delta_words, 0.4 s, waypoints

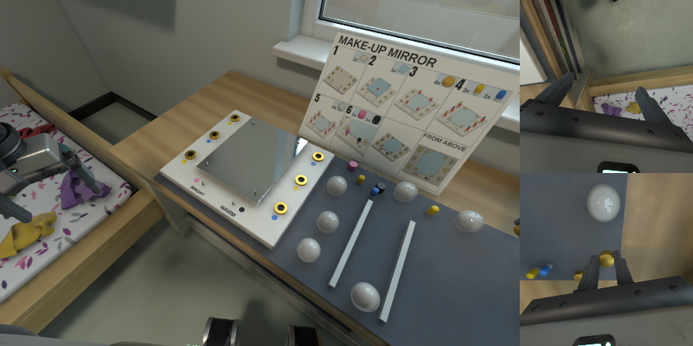R 550 435 193, 1 100 0, 36 -1 93, 25. L -364 353 214, 0 100 0, -84 0 -55, 104. Base. Head 5 52. Camera 509, 0 79 62, 100 0 0

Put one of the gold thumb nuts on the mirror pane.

R left 72 up 28 away 45 ccw 4 close 24 L right 0 B500500500
